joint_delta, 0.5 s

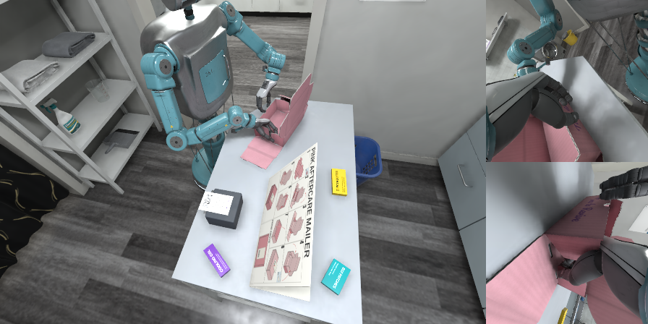R joints 19 23 -36 115 19 -56 -58, 494 -91 19, 74 -15 -65, 12 99 -10, 0, tips 14 37 124, 20 50 125, 2 48 123. L joints 40 28 -45 116 67 -82 -46, 379 51 61, 18 -4 -98, 22 97 0, 26, tips 15 -27 124, 21 -68 125, 4 -69 125. Torso joints 331. Base. Camera 786 -758 833, -35 48 -81, 86 50 -8

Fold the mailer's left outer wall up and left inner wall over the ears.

R479501497490466540495501t506534482i498476487m502491495 L519485499449509504474505t500503501i500498501m500499500 B500500500
